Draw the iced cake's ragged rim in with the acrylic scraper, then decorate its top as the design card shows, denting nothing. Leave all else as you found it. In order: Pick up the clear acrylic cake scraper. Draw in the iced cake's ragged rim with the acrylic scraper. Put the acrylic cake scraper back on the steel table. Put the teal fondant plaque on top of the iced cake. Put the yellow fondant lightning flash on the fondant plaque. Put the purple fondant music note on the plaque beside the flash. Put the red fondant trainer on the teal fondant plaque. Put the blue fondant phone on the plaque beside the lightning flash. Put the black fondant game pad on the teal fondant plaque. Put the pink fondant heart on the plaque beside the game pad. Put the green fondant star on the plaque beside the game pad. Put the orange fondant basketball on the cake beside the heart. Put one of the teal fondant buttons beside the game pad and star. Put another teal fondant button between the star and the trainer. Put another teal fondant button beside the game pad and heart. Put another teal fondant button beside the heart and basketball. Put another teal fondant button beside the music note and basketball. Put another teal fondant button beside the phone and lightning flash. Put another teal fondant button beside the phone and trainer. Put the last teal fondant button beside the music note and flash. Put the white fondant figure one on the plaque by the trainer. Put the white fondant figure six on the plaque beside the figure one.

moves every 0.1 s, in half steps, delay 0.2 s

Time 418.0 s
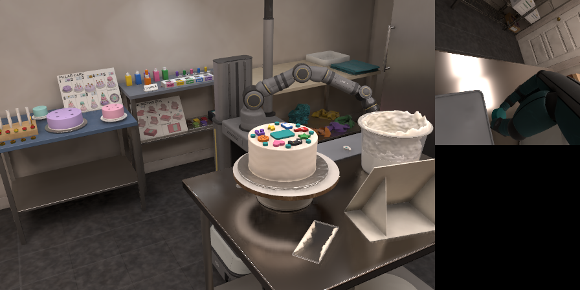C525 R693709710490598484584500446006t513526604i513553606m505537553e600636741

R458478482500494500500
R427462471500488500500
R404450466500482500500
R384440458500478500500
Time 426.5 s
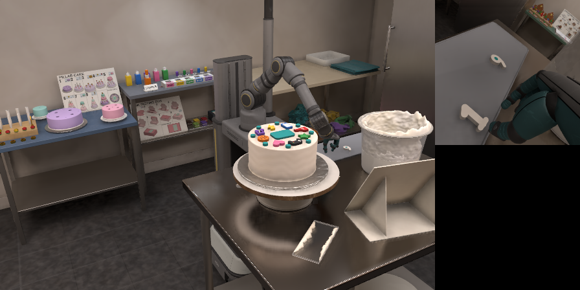C525 R622708673493598518592500539013t513522604i513558606m506537562e572619709

hold
hold
R498498498
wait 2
R494512509t500497500i500503500
R490526520500502500500
R485538529
R485540529
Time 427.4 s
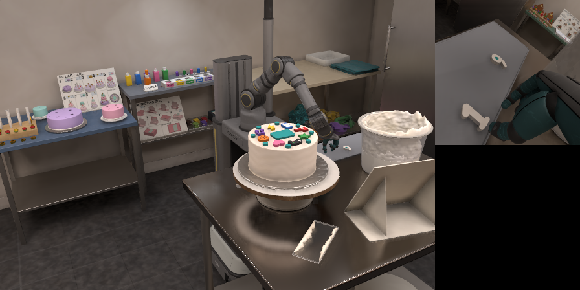C525 R621710674493598518592500538015t513520604i513559606m506537562e572619709

R490538520
R494534509
R498526502
R500518500
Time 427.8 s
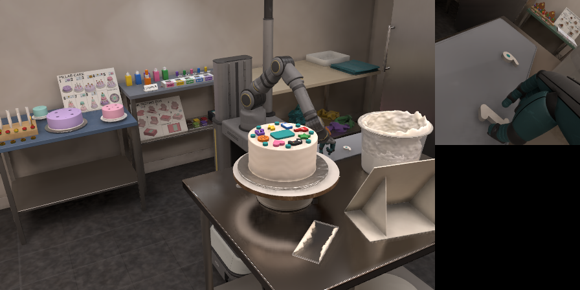C525 R619716679493598518593500538018t513519604i513560606m506537562e572619709

R500510500
hold
hold
hold
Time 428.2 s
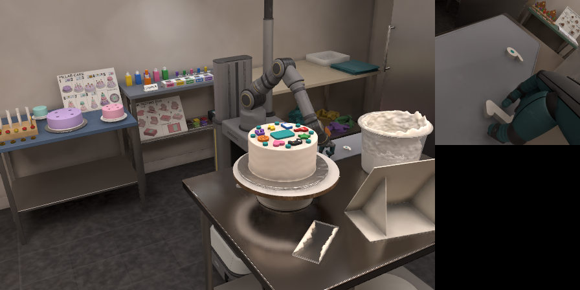C525 R619720679493598518593500538018t513519604i513561606m506537562e573621708

Rt500505500i500494500
hold
Rt500505500i500493500
Rt500504500i500493500
R498500498t500504500i500493500
Rt500503499i500495498
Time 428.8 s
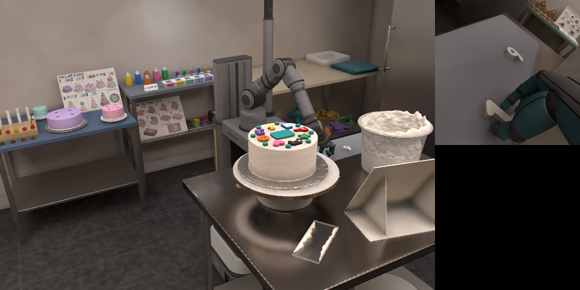C525 R619720679493598518593500538011t513523604i513555606m506537562e573621708

Rt501507498i502492497m500500498
Rt501511496i502489495m500500497
R500496500i502490497
R500486500t501512497i501489497m500500497
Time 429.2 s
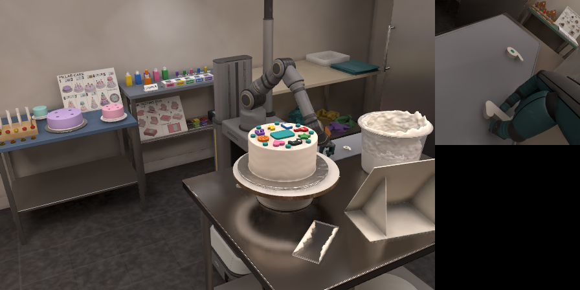C525 R619720679493598518593500538009t513523605i513552606m506537562e573621708

R500474500
R498464498m500500497
R498454498
R498446498
